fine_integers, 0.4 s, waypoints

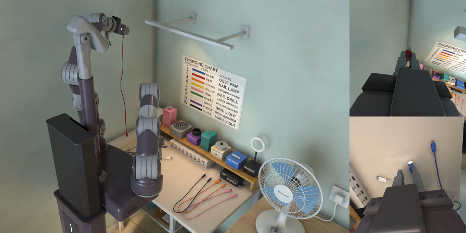R 339 38 58, -3 -25 -97, -100 8 1, 26. L 379 319 674, 87 28 -42, 26 -96 -11, 15. Base. Camera -642 -956 1154, 64 57 -51, 69 -73 4
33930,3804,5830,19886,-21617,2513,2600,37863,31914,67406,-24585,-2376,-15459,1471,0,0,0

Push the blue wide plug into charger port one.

32824,4358,5885,20035,-21534,2608,2600,37780,31943,67427,-24578,-2374,-15476,0,-12,8,0
